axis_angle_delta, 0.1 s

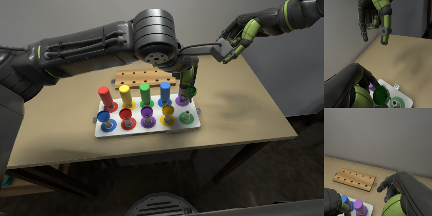R 454 -211 240, -8 58 -81, 100 1 -8, 37, tips 15 11 125, 15 82 125, 6 44 74, -10 40 66, -22 39 59. L 396 -119 163, -12 -16 -98, -87 49 2, 23, tips 15 -19 125, 15 -70 125, 7 -45 63, -10 -42 56, -22 -42 51. Base. Camera 96 -10 486, 60 -6 -80, -10 -99 0

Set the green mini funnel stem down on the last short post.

right position: 0.0 0.0 0.0; gripper: 3.7; thumb: 0.0 0.0 -0.1; index: 0.0 0.0 0.0; middle: 0.0 0.0 0.0; ring: 0.0 0.0 0.0; little: 0.0 0.0 0.0
left position: -0.4 -0.9 -1.7; rotation: 0.82 -0.41 -0.39 7.6; gripper: 0.8; thumb: 0.1 -1.0 -0.1; index: 0.1 0.9 -0.2; middle: 0.0 0.1 0.1; ring: 0.0 0.1 0.0; little: 0.0 0.0 0.0
base: 0.0 0.0 0.0
